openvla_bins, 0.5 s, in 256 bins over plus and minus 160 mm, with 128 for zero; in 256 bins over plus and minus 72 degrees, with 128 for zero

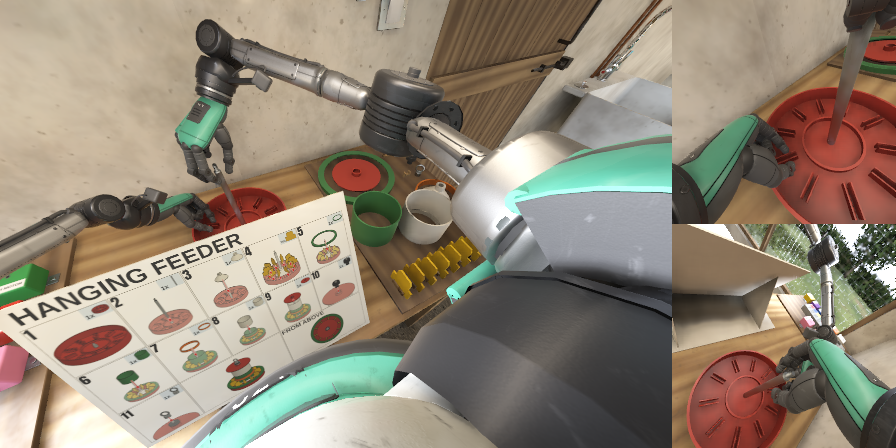R -244 -108 479, -4 63 78, -51 66 -56, 22, tips 15 28 125, 24 65 125, 7 65 125, -10 40 66, -21 39 59. L -337 -2 603, 39 55 74, 4 79 -61, 5, tips 15 -32 124, 15 -61 125, 6 -44 74, -10 -40 66, -22 -39 60. Base. Head -31 50. Camera 518, 3 -60 -80

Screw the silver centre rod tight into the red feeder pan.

128 128 128 129 129 130 25 128 134 128 128 122 128 128 125 128 128 128 128 128 128 128 128 128 128 128 128 128 14 128 128 128 128 128 128 128 128 128 128 128 128 128 128 128 128 128 128 128 128
